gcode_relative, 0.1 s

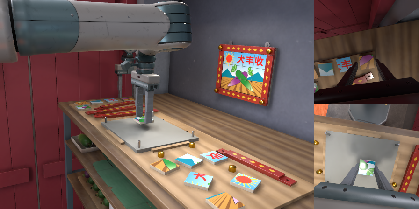R 600 95 59, 0 0 -100, -7 100 0, 57. L 717 559 38, 0 0 -100, 100 4 0, 68. Base. Camera 190 -777 350, 46 86 -24, 89 -46 4

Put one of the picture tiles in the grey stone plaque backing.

T1 G91 G1 X0.0 Y0.0 Z-4.7 A0.0 B0.0 C0.0 S47.1
T2 G91 G1 X0.1 Y0.1 Z-3.0
